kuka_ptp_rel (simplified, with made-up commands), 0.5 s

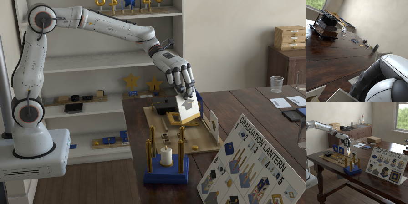R joints -14 10 102 -79 72 83, 680 -28 226, 22 -20 -96, 48 -83 28, 0, tips 22 57 177, 34 78 178, 9 78 178, -15 60 80, -31 60 73. Torso joints 531. Base. Camera 405 -1478 778, 9 93 -37, 99 -12 -4

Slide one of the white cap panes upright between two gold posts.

PTP_REL {A1 -0.64, A2 4.73, A3 -7.82, A4 -8.49, A5 25.21, A6 -1.42}
